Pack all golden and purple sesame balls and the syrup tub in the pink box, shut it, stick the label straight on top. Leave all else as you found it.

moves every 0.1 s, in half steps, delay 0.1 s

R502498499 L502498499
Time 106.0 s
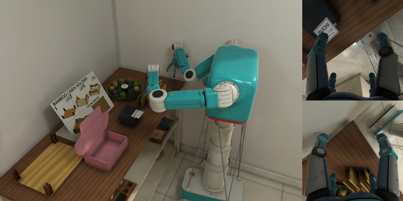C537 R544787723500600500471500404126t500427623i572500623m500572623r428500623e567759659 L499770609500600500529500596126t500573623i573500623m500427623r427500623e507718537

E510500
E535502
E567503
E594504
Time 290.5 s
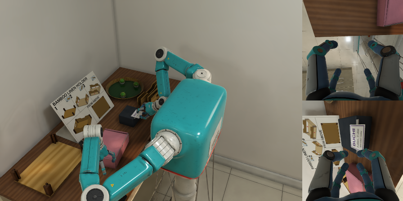C537 R479785595429562533508554416032t500477623i523500623m500523623r477500623e516702630 L439753463503600508465493594090t500552623i551500623m500448623r449500623e450714389

hold
L501498497
R499498498
hold
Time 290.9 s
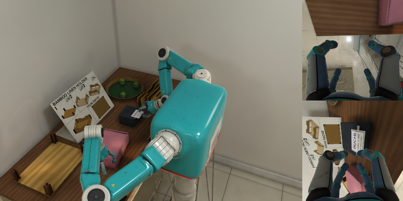C537 R482784597427560533510556418032t500477623i523500623m500523623r477500623e521703634 L440753461503600507465494594090t500552623i551500623m500448623r449500623e451713387

R502500499
R497516499e504526505
R491534500e508548507 Le500504500
R490544502501502502500
R488544503
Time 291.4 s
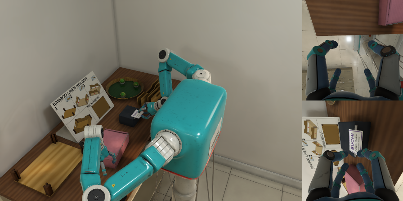C537 R481788597427560533509556418032t500477623i523500623m500523623r477500623e521708634 L440753461503600507465494594090t500552623i551500623m500448623r449500623e451713387

R480538505500502500500
R474528510
R473514512
R478504510
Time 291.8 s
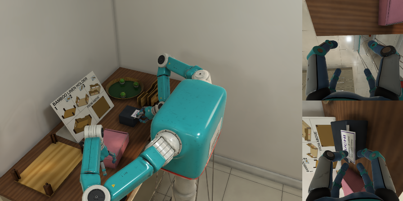C537 R477797599428560534508556418032t500477623i523500623m500523623r477500623e520715633 L440753461503600507465494594090t500552623i551500623m500448623r449500623e451713387

hold
R498496501
hold
hold
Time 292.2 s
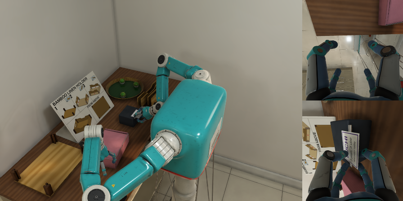C537 R474797600428560534508556418032t500477623i523500623m500523623r477500623e520714633 L440753461503600507465494594090t500552623i551500623m500448623r449500623e451714387

R502496495501498502500t500504500i496500500m500496500r504500500
R502492490t500505500i495500500m500495500r505500500
Rt500505500i495500500r505500500
R503494497t500505500i494500500m500495500r505500500
Rt500505500i494500500m500495500r505500500
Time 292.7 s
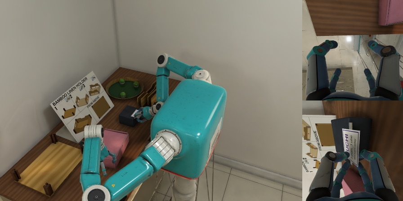C537 R474797599427559534508557418024t500482623i519500623m500519623r481500623e519714633 L440753461503600507465494594090t500552623i551500623m500448623r449500623e451714387

R504494498t500505500i494500500m500495500r505500500
Rt500505500i494500500m500495500r506500500
R502494499t500505500i494500500m500495500r506500500
R502496499t500505500i494500500m500495500r506500500
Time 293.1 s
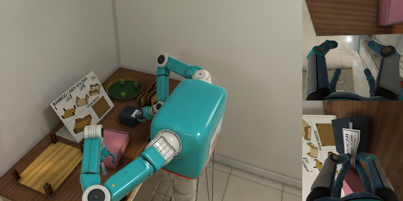C537 R474796599427559534508557418012t500488623i512500624m500513623r487500624e519714633 L440753461503600507465494594090t500552623i551500623m500448623r449500623e451714387

R504496498t500505500i493500499m500494500r506500500
Rt500502500i495500499m500494500r506500500
Rt500500499i498500499m500494500r506500499
R504496498t500505497i493500496m500495496r507500496
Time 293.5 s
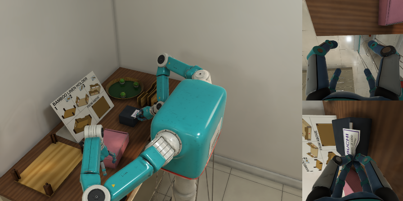C537 R475796599427559534508557418004t500492624i508500625m500509624r492500625e520714633 L440753461503600507465494594090t500552623i551500623m500448623r449500623e451714387

R505494498t500509495i487500492m500490492r512500492
R507492497t500512494i481500489m500484489r517500489
R510492493m500486491r517500489
R512490492i482500489
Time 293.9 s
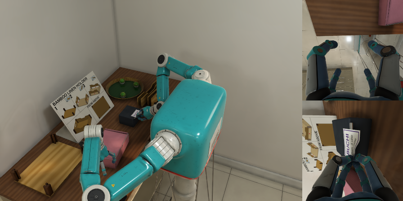C537 R475796599427559534508557418000t500493623i507500624m500507622r493500624e520714633 L440753461503600507465494594090t500552623i551500623m500448623r449500623e451714387

R514490492m500487492
R516488491
R517488488
R512492492
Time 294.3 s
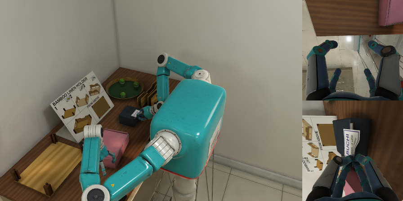C537 R476795598427559534508556418000t500494623i507500624m500506622r493500624e520714633 L439753461503600507465494594090t500552623i551500623m500448623r449500623e451714387

hold
hold
hold
R511470495e500480500
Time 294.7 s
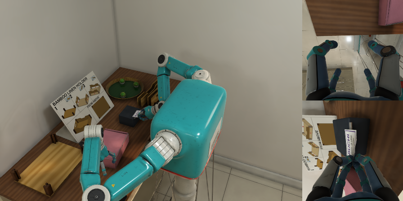C537 R477794597427559534508556418000t500494623i507500624m500506622r493500624e520714633 L440753461503600507465494594090t500552623i551500623m500448623r449500623e451714387

R516442491e503460503
R510426487501502502500t500510494m500488493r516500490e503452501 Le500500500
R494430483501506502500e493458494
R456466480501514502500e466488473
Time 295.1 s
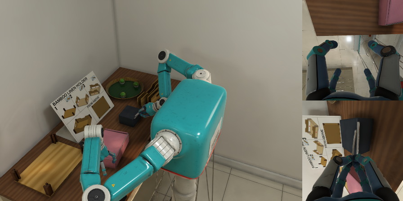C537 R479784596427559534508557418000t500494623i507500624m500506622r493500624e520707634 L440753461503600507465494594090t500552623i551500623m500448623r449500623e451713387

R415506477501520502500e440518454
R397526470503518497500e431526439
R395524466507510492500
R407516463512496488500
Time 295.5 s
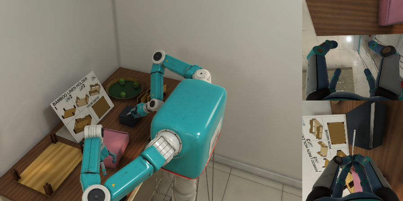C537 R464783591431559543498558418000t500494623i507500624m500506622r493500624e510707625 L440752461502600507465494594090t500552623i551500623m500448623r449500623e451713387

R419506462516484482500
R436496465516478477500
R451490469516474477500
R465488472516472477500
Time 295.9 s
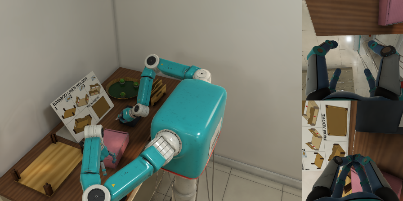C537 R446786583435562545512566426000t500494623i507500624m500506622r493500624e500707613 L440753461503600507465494594090t500552623i551500623m500448623r449500623e451713387

R473486468514470478500
R475484463513468479500
R476482456510468483500
R476480441505468482500
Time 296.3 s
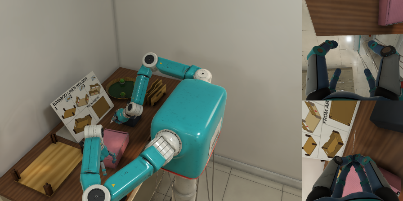C537 R439783576437568538538569439000t500494623i507500624m500506622r493500624e497701607 L440753461502600507465494594090t500552623i551500623m500448623r449500623e451713387

R477480420498472486500t500511493m500489494e483476457
R481482403487484490500
R486488395477498497500
R493494402472512501500
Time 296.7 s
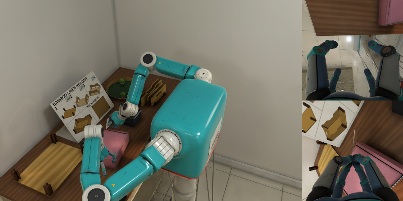C537 R434780560438575525556564447000t500494623i507500624m500506623r493500624e494696599 L440753461502600507465494594090t500552623i551500623m500448623r449500623e451713387

R497498416470520502500
R499498430471522504500
R502500440474522505500
R502500455480520505500
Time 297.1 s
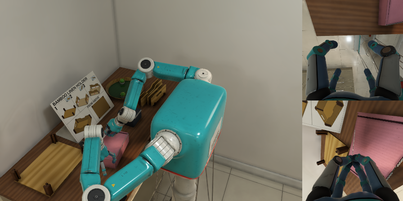C537 R433780541440578516547551429000t500494623i507500624m500506623r493500624e490702591 L440753461503600507465494594090t500552623i551500623m500448623r449500623e451713387

R501500469486516504500
R502500484492508501500
R501498493
hold
